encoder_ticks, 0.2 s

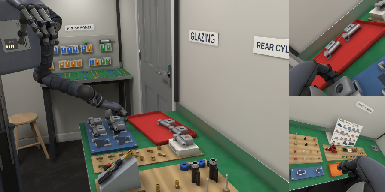R joints 98 59 -66 126 78 -97 63, 460 -217 511, 0 0 -100, 100 0 0, 96, tips 15 -12 123, 21 106 124, 4 106 125, -13 107 122, -28 104 102. L joints -35 16 0 118 -31 -55 67, 323 363 47, 15 13 -98, -73 -65 -20, 50, tips 15 -14 125, 24 -79 125, 7 -79 125, -10 -43 56, -22 -41 51. Torso joints 876. Base. Camera 1046 -774 566, -43 86 -27, 90 44 -3
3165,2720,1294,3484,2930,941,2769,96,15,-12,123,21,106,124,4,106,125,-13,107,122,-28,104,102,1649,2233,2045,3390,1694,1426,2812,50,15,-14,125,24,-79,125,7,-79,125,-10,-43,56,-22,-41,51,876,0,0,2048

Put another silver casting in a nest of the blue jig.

3165,2721,1294,3484,2930,941,2769,96,15,-12,123,21,106,124,4,106,125,-13,107,122,-28,104,102,1647,2231,2043,3387,1683,1433,2815,35,17,-44,117,22,-65,123,6,-63,122,-10,-43,56,-21,-41,51,876,0,0,2048
